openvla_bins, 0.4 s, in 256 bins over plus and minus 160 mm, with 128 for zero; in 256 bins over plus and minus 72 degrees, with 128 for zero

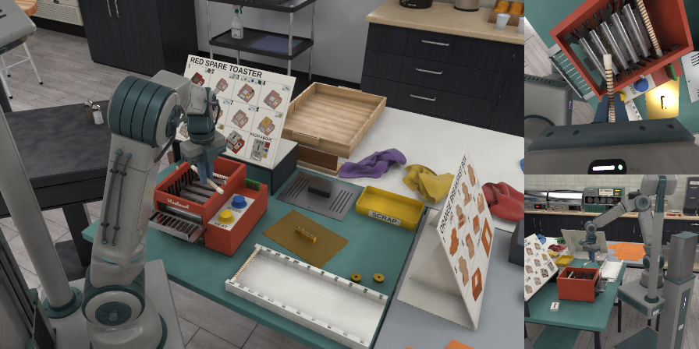R -150 9 1167, 1 82 57, 79 -35 50, 9. Base. Camera 913, 0 -82 -58

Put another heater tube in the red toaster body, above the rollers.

109 101 176 128 106 112 14 128 128 128
